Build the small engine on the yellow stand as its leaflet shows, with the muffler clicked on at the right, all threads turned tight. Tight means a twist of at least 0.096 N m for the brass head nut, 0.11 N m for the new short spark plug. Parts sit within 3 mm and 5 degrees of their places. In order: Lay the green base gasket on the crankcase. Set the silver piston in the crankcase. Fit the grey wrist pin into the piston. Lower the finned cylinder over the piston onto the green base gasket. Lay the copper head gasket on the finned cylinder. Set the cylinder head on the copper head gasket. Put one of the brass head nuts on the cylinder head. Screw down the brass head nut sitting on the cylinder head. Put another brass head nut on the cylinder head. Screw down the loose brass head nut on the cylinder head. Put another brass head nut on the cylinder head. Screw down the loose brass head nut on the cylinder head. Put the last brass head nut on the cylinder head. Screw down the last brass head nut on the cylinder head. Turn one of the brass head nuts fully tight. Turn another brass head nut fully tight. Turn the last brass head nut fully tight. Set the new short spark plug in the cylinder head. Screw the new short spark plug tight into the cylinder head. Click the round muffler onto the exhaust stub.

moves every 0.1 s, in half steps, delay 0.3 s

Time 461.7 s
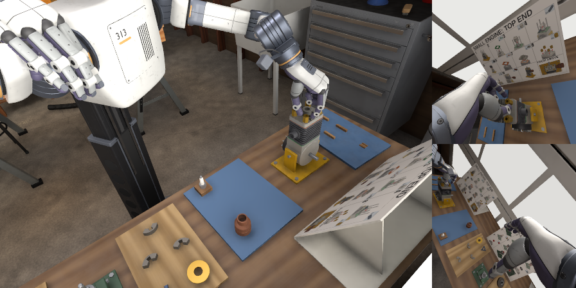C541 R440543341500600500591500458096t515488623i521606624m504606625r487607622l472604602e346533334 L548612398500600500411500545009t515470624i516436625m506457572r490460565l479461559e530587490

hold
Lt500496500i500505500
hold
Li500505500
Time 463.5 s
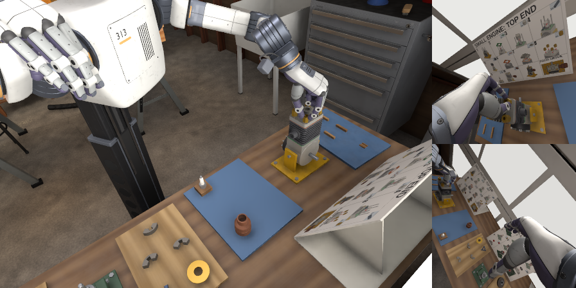C541 R440543341500600500591500458096t515488623i521606624m504606625r487607622l472604602e346533334 L548613398500600500411500545000t516465624i516443625m506456567r490460559l479460553e530588490

L500500498500518500500m500499498r500499499
L500500498500518500500
L498500498500518502500
L498500498500520502500r499498499
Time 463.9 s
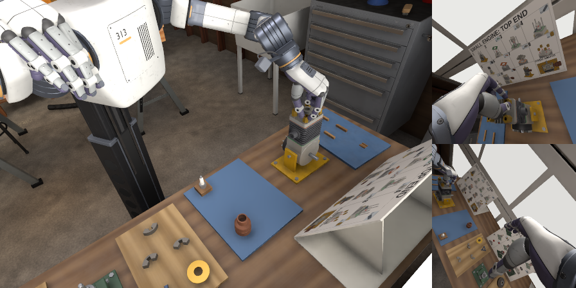C541 R440543342500600500591500458096t515488623i521606624m504606625r487607622l472604602e346533334 L548613398501600500418501557001t516465624i516443625m506455563r490459557l478459551e530588493

L498500498500520500500
L498500498500520500500
L498500498500520500500
L498500498500518500500
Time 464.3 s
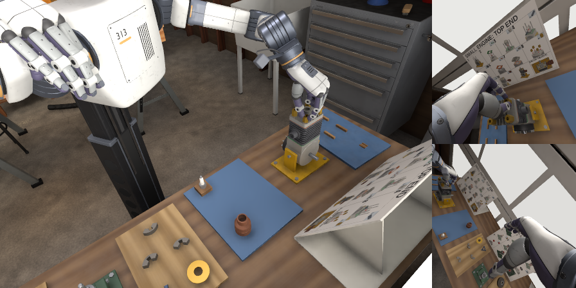C541 R440543342500600500591500458096t515488623i521606624m504606625r487607622l472604602e346533334 L548613398500600500425500566001t517465624i516443625m506455563r490458556l478459551e530588495

L498500498500518500500
L498500498500520500500
L498500498500520500500
L496500498500518502500t501462480e502492508
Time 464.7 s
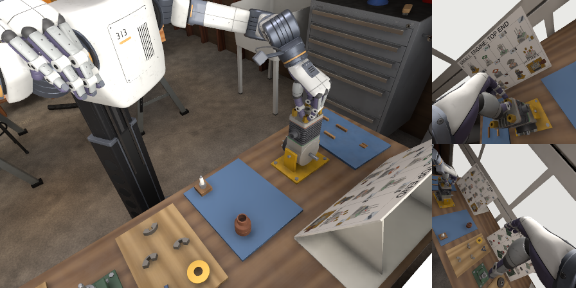C541 R440543342500600500591500458096t515488623i521606624m504606625r487607622l472604602e346533334 L548613398501600500435500576001t518465624i516443625m506455563r490457556l478458551e530588497

L496500498500518502500
L496500498500520500500
L496498498500520500500
L496498498500518500500
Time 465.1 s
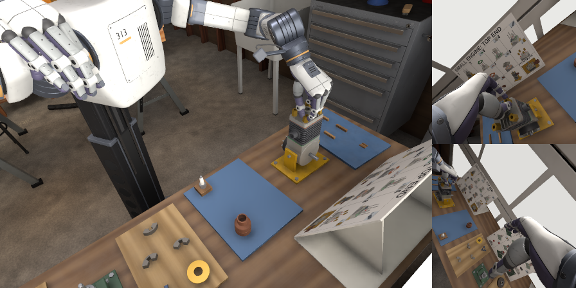C541 R440543342500600500591500458096t515488623i521606624m504606625r487607622l472604602e346533334 L548613398500600500444500583001t518465624i516443625m506455563r490457556l478458551e530586499

L496500498500512500500
L496500498500504500500
L498500498500488502500t499463480i508538477
L498500498500474502500
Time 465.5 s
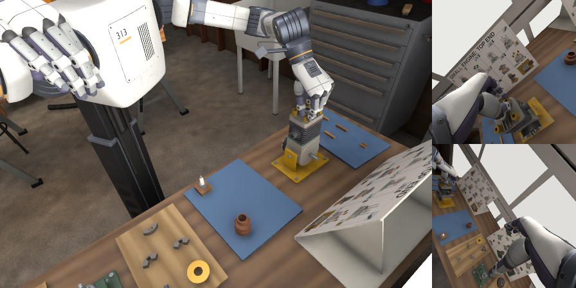C541 R440543342500600500591500458096t515488623i521606624m504606625r487607622l472604602e346533334 L548613398501600500455500589001t518465624i516443625m506455563r490457556l478458551e530586500

L498500498500468500500
L498500498500468500500
L500500498500478500500
hold
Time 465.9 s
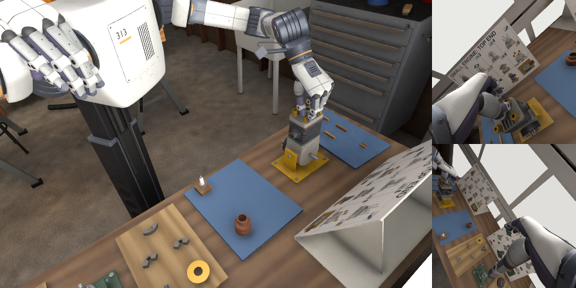C541 R440543342500600500591500458096t515488623i521606624m504606625r487607622l472604602e346533334 L548613398500600500444500583001t516465624i516442625m506455563r490457556l478458551e530587498

hold
L502500500502494500500t502471487i506530484
L502498500502490500500t501490497i502511496
L502498500500490500500t500501500i500499500
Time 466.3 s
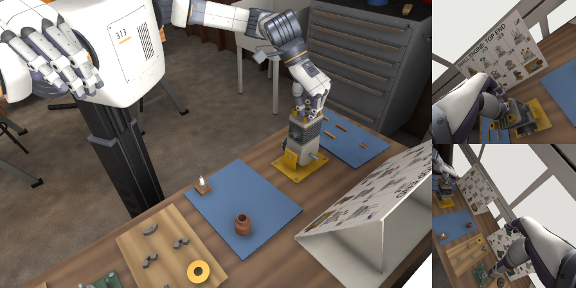C541 R440543342500600500591500458096t515488623i521606624m504606625r487607622l472604602e346533334 L548613398500600499436501577001t514465624i516442625m506455563r490457556l478458551e530587497

L500496500500492500500t500503500i499497500
L500494500t500504499i499495500
L500492500
Lt500502500m500500502r500501501l500501501
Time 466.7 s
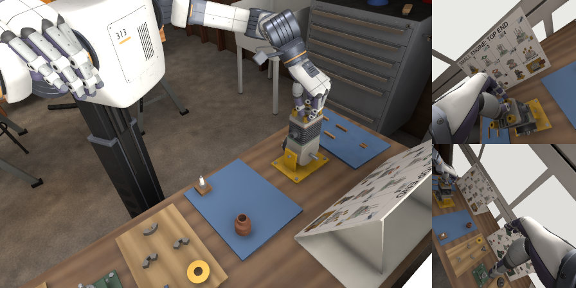C541 R440543341500600500591500458096t515488623i521606624m504606625r487607622l472604602e346533334 L548613398500600500432500573004t514467624i516441625m506455563r490457556l478458551e530587496

Lm500499504r500501502l501502503
Lt501500501i500499500m500501505r500502506l501502505
Lm500502508r500501504
hold
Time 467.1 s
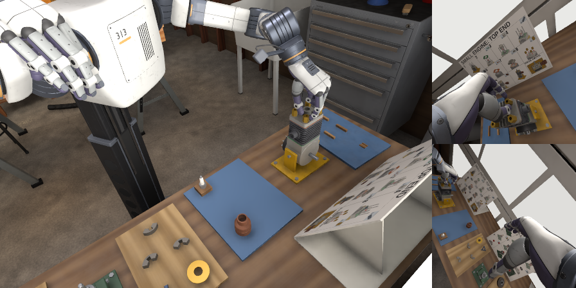C541 R440543341500600500591500458096t515488623i521606624m504606625r487607622l472604602e346533334 L548612398500600500431500572010t514471624i515437625m507455564r490458556l478459552e530586496

L500504500500502500500m500501504r500502503l500500502
L500508500500504500500m500500502r500502503
L500508500m500500502r500501503l500500502
hold
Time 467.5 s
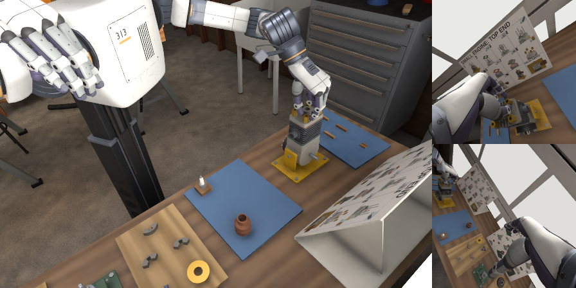C541 R440543342500600500591500458096t515488623i521606624m504606625r487607622l472604602e346533334 L548612398500600500431500572009t515470624i515436625m507457572r490459561l479461556e530587496

L500502500r500499502l501500502
hold
Lt500495500i500505500
hold
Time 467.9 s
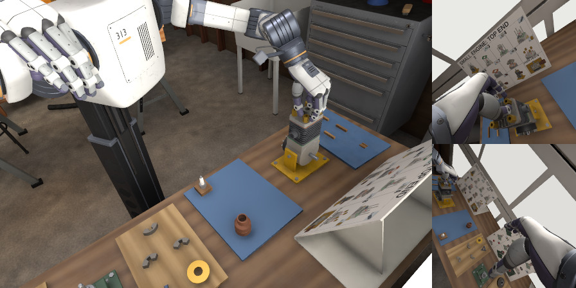C541 R440543341500600500591500458096t515488623i521606624m504606625r487607622l472604602e346533334 L548613398500600500432500573009t515470624i515436625m507457574r490461565l478461558e530587496

Lt500495500i501505500
Lt500501500i501505500
Lt500493498i501507498
Lt502477492i503521491m500500497r500500498l500500498
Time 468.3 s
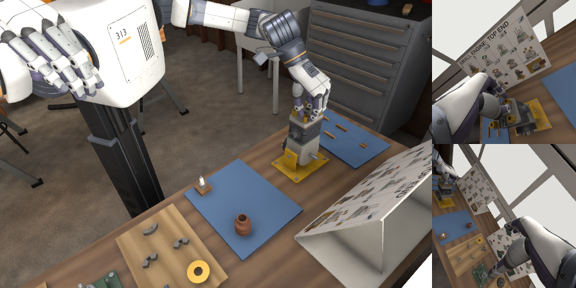C541 R440543341500600500591500458096t515488623i521606624m504606625r487607622l472604602e346533334 L548613398500600500432500573004t515468625i516440626m507457574r490460566l479461560e530587496

L500500500500502500500t505464482i507533481r500500497
L500500500500508500500t506460478i508536478m500500497r500500497l501500497
L500500500500514500500t505460478m500500497r500500497
L500498500500518500500i508536478m500500497r500500497l501499497
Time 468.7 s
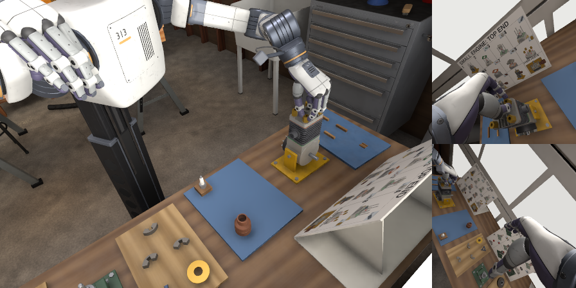C541 R440543341500600500591500458096t515488623i521606624m504606625r487607622l472604602e346533334 L548613398500600500432500574001t515466624i516443625m507457572r490460564l479461558e530587496

L500498500500520500500t505461479i508537477m500500497r500500497
L500500498500520500500m500500497r500500497l500500498
L498500498498520500500m500500497r500499497l500500498
L498500498498518500500
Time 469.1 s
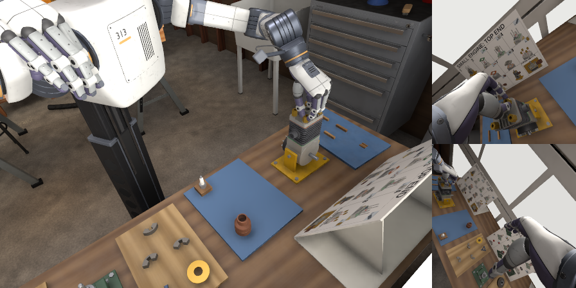C541 R440543341500600500591500458096t515488623i521606624m504606625r487607622l472604602e346533334 L548613398500600500441500581000t517465624i516443625m507456569r490460560l479460555e530587498

L498500498500518500500m500500497r500499498l500499498
L496500498500520500500
L496500498500520500500e502492506
L496500498500520502500t500461479m500499498r499499499l500499499
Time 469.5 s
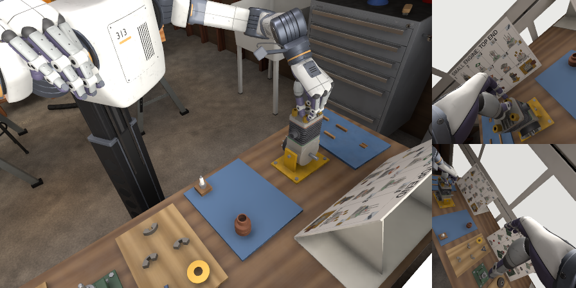C541 R440543342500600500591500458096t515488623i521606624m504606625r487607622l472604602e346533334 L548613398501600500452500588000t519465624i516443625m507456565r490459558l479460552e530587499

L496500498500518502500
L496500498500520500500
L494500498500520500500r500498499
L494500498500520500500
